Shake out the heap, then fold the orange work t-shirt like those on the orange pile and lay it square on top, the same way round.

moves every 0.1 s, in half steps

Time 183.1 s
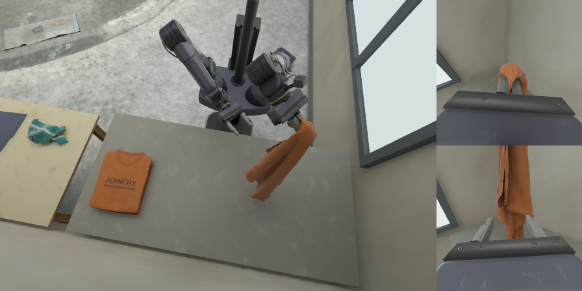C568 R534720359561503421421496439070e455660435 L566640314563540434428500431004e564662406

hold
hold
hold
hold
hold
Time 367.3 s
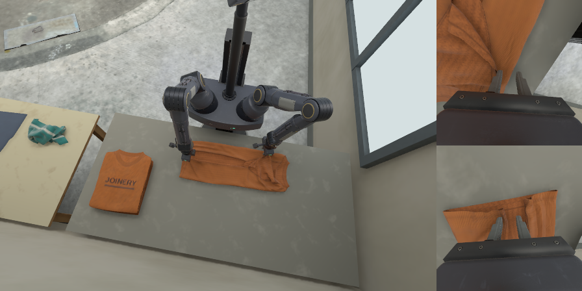C568 R462813358501600507516493598029e460678372 L580812368501600507490493599030e600678364

R501454510 L500460512
R501462510 L501470510
R500472507 L500478507
R500488504 L500488504
hold
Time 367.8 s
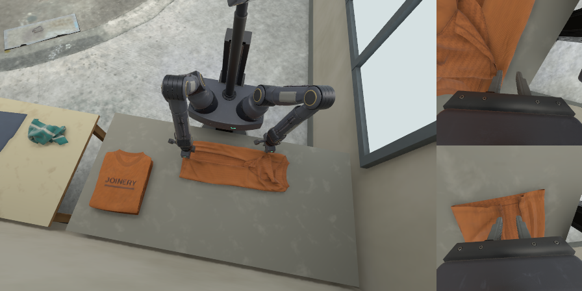C568 R462805360501600507516493598029e460671379 L580805370501600507491493599030e600671372

hold
hold
L502498480498494499470
L503496455498490499500
L502496429497484501500
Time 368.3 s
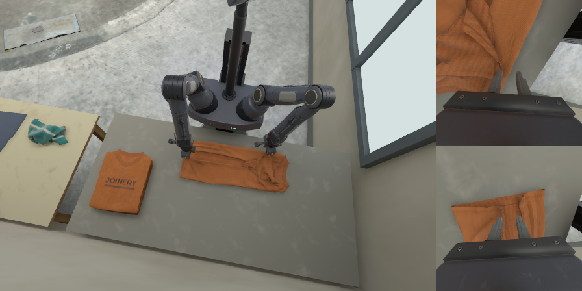C568 R462805360501600507516493598029e460672379 L580804366501600506487494599030e601671372

L503496416497482501500
L505494410496480500500
L504494407494478499500
L505496410495478501500
L506498411495478501500
